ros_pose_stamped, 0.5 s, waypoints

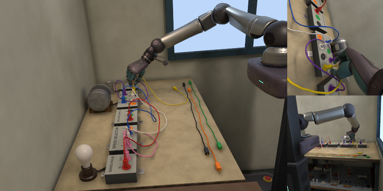R 649 -306 91, 35 -20 -92, 72 69 12, 9, tips 15 29 124, 15 64 125, 6 44 74, -10 41 65, -21 39 59. Base. Camera 600 985 580, 0 -92 -40, -100 3 -8
pose: {position: {x: 0.6490, y: -0.3058, z: 0.0906}, orientation: {x: 0.396, y: 0.895, z: -0.022, w: 0.203}}
gripper: {position: 0.0095}
thumb: {thumb_x: 0.0151, thumb_y: 0.0295, thumb_z: 0.1243}
index: {index_x: 0.0150, index_y: 0.0643, index_z: 0.1252}
middle: {middle_x: 0.0061, middle_y: 0.0436, middle_z: 0.0739}
ring: {ring_x: -0.0097, ring_y: 0.0408, ring_z: 0.0654}
little: {little_x: -0.0210, little_y: 0.0392, little_z: 0.0594}
base: {forward: 0.0000, left: 0.0000, turn_left: 0.000}

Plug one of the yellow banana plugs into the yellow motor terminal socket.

pose: {position: {x: 0.6496, y: -0.3045, z: 0.0916}, orientation: {x: 0.398, y: 0.896, z: -0.016, w: 0.198}}
gripper: {position: 0.0024}
thumb: {thumb_x: 0.0151, thumb_y: 0.0345, thumb_z: 0.1243}
index: {index_x: 0.0162, index_y: 0.0596, index_z: 0.1252}
middle: {middle_x: 0.0060, middle_y: 0.0437, middle_z: 0.0742}
ring: {ring_x: -0.0097, ring_y: 0.0397, ring_z: 0.0661}
little: {little_x: -0.0207, little_y: 0.0393, little_z: 0.0595}
base: {forward: 0.0001, left: -0.0001, turn_left: 0.000}
